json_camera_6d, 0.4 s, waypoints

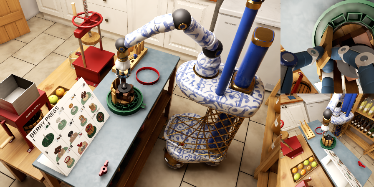R -104 -106 1448, -4 59 80, 13 80 -58, 6, tips 0 -14 147, 9 6 145, -7 5 146. Base. Camera 1164, 1 -67 -74
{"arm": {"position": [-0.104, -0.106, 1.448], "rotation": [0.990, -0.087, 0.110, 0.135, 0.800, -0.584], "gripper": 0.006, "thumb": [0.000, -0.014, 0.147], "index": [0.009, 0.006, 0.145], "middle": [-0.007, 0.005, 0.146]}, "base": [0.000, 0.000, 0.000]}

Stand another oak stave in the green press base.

{"arm": {"position": [-0.104, -0.099, 1.459], "rotation": [0.990, -0.085, 0.111, 0.135, 0.795, -0.591], "gripper": 0.000, "thumb": [0.000, -0.013, 0.147], "index": [0.009, 0.005, 0.145], "middle": [-0.007, 0.004, 0.146]}, "base": [0.000, -0.001, 0.000]}
